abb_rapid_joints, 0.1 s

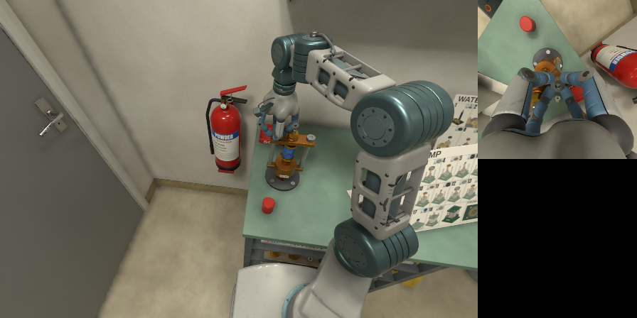R joints 30 -62 16 85 0 79 27, 540 120 1065, 0 0 -100, 100 8 0, 20, tips 0 -19 157, 20 0 157, 0 20 157, -19 0 157. Torso joints 592. Base. Camera 16 172 1559, 62 8 -78, 13 -99 0
MoveAbsJ [30.3,-61.6,15.8,85.3,0.2,78.9,26.6], vmax, fine, tool0;
g_MoveTo 20.3;
Set_thumb [0.0,-18.9,157.2];
Set_index [20.3,0.0,157.5];
Set_middle [0.0,20.3,157.2];
Set_ring [-19.0,0.0,157.4];
Set_torso [592.1];
Set_base [0.0,0.0,0.0];

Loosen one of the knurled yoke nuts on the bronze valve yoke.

MoveAbsJ [31.3,-62.9,16.4,84.3,0.1,79.2,-3.1], vmax, fine, tool0;
g_MoveTo 5.7;
Set_thumb [0.0,-5.8,150.9];
Set_index [-1.2,0.0,146.5];
Set_middle [0.0,-0.5,146.2];
Set_ring [2.0,0.0,146.3];
